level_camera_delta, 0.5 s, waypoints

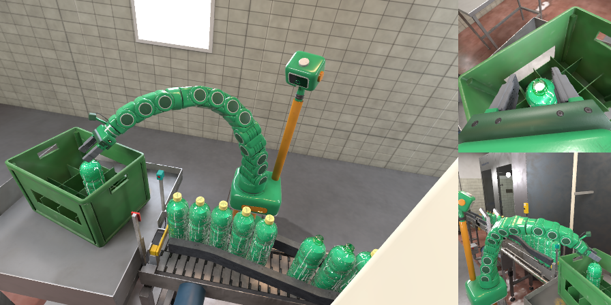R -508 632 756, -66 57 -50, -60 0 80, 60. Camera 975, 6 60 80, 99 -10 0

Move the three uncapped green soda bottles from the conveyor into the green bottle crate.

R593435481500492499500
